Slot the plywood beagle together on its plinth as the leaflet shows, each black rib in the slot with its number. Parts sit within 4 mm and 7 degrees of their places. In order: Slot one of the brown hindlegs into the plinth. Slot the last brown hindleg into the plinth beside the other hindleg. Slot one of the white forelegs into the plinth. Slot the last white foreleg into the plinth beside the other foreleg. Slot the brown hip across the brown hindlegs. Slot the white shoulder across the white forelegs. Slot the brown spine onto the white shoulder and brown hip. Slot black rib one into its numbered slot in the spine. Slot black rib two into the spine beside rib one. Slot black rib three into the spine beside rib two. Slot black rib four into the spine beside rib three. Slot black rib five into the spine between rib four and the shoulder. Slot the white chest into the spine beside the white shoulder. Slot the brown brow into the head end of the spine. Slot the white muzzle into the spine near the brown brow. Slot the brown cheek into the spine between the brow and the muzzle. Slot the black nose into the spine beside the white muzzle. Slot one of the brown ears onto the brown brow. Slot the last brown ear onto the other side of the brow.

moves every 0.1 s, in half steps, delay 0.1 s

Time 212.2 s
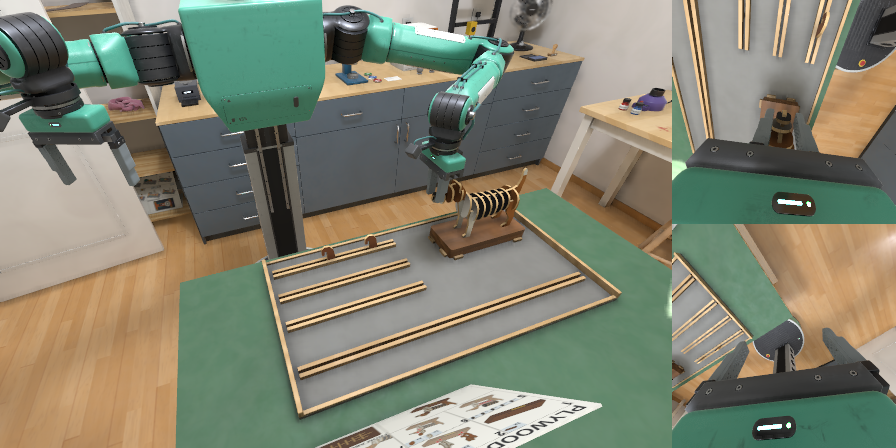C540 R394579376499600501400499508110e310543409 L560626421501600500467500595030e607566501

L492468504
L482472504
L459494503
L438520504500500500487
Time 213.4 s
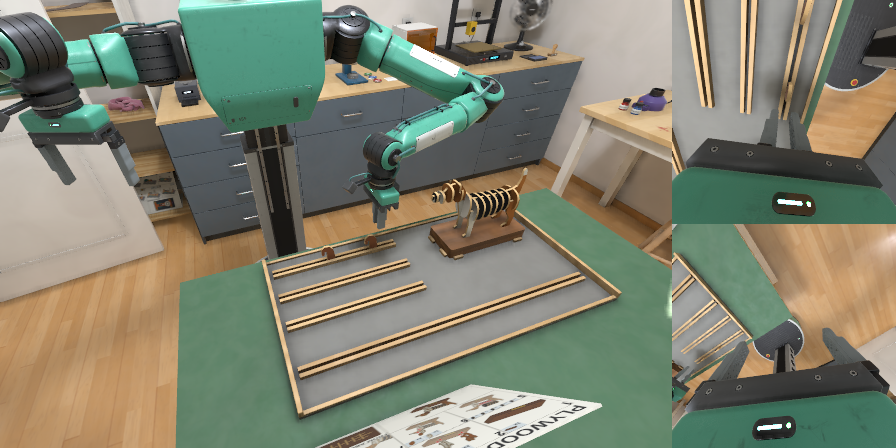C540 R394579376499600501400499508110e310543409 L524650423501600500468500595017e598585480

L493528502
L499516502
hold
hold
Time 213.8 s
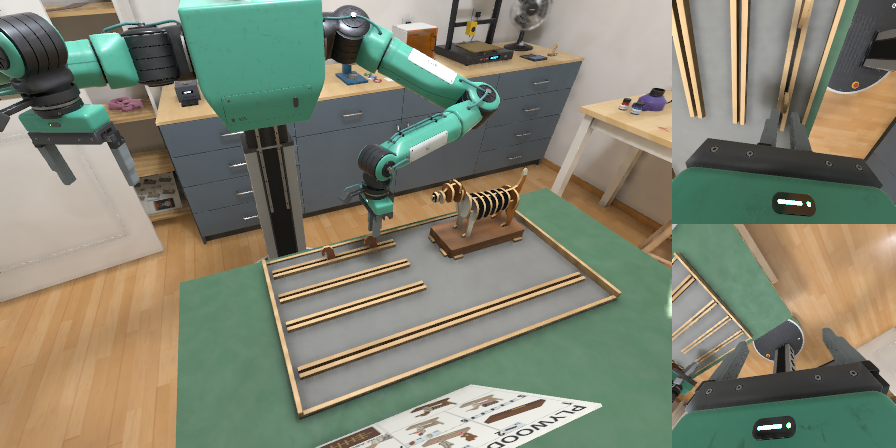C540 R394579376499600501400499508110e310543409 L523656423501600500468500595017e596589479

hold
L500506503
L500516503
L502526501
L500532500
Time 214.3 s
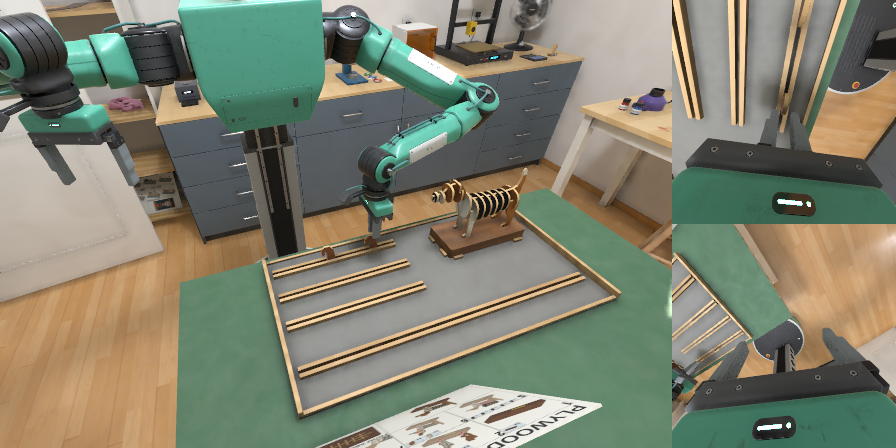C540 R394579376499600501400499508110e310543409 L523658423501600500468500595017e596590480

L499528502
L500520503
hold
hold
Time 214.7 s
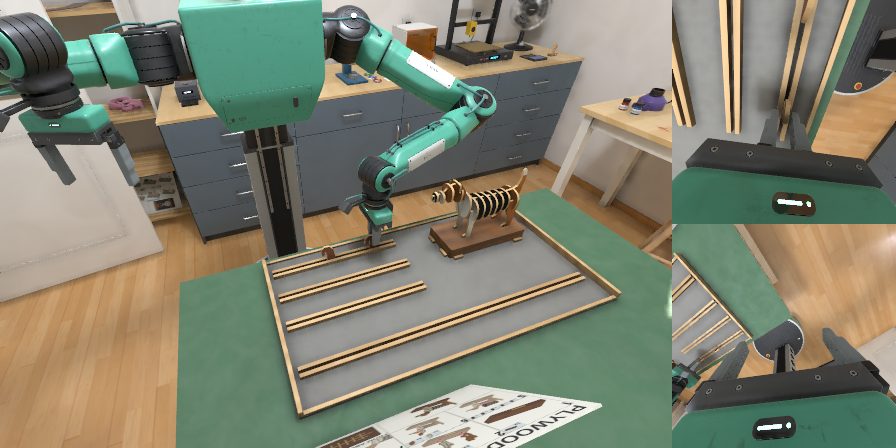C540 R394579376499600501400499508110e310543409 L523664423501600500468500595017e594593480

L500498503500500500483
hold
hold
hold
